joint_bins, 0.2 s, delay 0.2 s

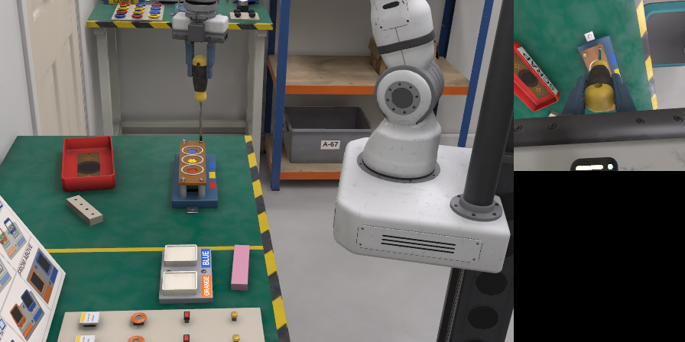R joints 14 14 114 0 52 -105, 499 -107 228, 1 0 -100, -100 -3 -1, 31. Torso joints 500. Base. Camera 135 1241 691, 15 -88 -45, -98 -19 4

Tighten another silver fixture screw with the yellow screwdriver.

128 128 127 129 128 212 1 128 128 128 128
